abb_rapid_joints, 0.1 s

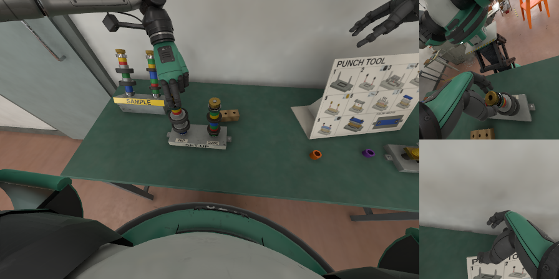R joints 111 57 -105 59 119 -52 15, 659 -381 317, 9 50 -86, 99 -17 0, 70, tips 15 4 124, 24 89 125, 6 89 125, -10 40 66, -21 40 59. L joints 111 43 -111 88 137 -96 -112, 417 170 223, 0 0 -100, 90 44 0, 38, tips 15 -20 125, 24 -74 126, 5 -73 126, -10 -43 56, -22 -42 51. Torso joints 303. Base. Head 8 55. Camera 100 10 523, 51 8 -85, 14 -99 -1
T_ROB_R: MoveAbsJ [110.7,56.6,-105.0,58.6,119.1,-51.9,14.7], vmax, fine, tool0;
T_ROB_R: g_MoveTo 69.9;
T_ROB_R: Set_thumb [15.1,4.4,124.2];
T_ROB_R: Set_index [24.1,89.5,125.1];
T_ROB_R: Set_middle [5.9,89.2,125.1];
T_ROB_R: Set_ring [-9.9,40.2,66.0];
T_ROB_R: Set_little [-21.2,39.5,59.0];
T_ROB_L: MoveAbsJ [111.0,42.6,-111.3,88.1,137.1,-95.6,-112.5], vmax, fine, tool0;
T_ROB_L: g_MoveTo 38.3;
T_ROB_L: Set_thumb [15.5,-20.2,124.6];
T_ROB_L: Set_index [24.4,-74.0,126.1];
T_ROB_L: Set_middle [5.4,-72.9,125.6];
T_ROB_L: Set_ring [-10.0,-43.1,55.9];
T_ROB_L: Set_little [-21.9,-41.9,51.0];
Set_torso [302.7];
Set_base [0.0,0.0,0.0];
Set_head [7.8,54.7];

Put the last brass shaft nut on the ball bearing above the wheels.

T_ROB_R: MoveAbsJ [110.6,56.5,-105.0,58.5,119.2,-51.8,14.7], vmax, fine, tool0;
T_ROB_R: Set_thumb [15.1,4.5,124.2];
T_ROB_R: Set_index [24.1,89.6,125.1];
T_ROB_R: Set_middle [5.9,89.1,125.0];
T_ROB_R: Set_ring [-9.9,40.7,65.5];
T_ROB_R: Set_little [-21.7,39.6,58.2];
T_ROB_L: MoveAbsJ [113.9,52.0,-113.7,95.8,138.9,-80.3,-91.3], vmax, fine, tool0;
T_ROB_L: g_MoveTo 38.8;
T_ROB_L: Set_thumb [15.6,-19.8,124.6];
T_ROB_L: Set_index [24.5,-74.4,126.1];
T_ROB_L: Set_middle [5.4,-72.7,125.6];
T_ROB_L: Set_ring [-10.0,-42.6,58.9];
T_ROB_L: Set_little [-21.9,-41.4,53.0];
Set_base [0.0,0.1,0.0];
